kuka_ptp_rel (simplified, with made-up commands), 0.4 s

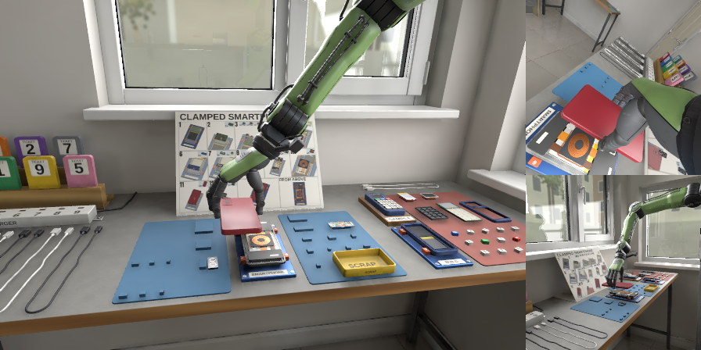R joints -53 83 93 -2 81, 330 -506 90, 1 0 -100, 100 2 1, 76, tips 15 1 125, 21 92 125, 4 92 126, -13 91 121. Torso joints 782. Base. Camera 383 94 375, -16 -93 -32, -99 17 2

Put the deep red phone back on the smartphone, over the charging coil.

PTP_REL {A1 -0.08, A2 -8.37, A3 0.34, A4 -0.33, A5 -8.37}
GRIP(60.8)
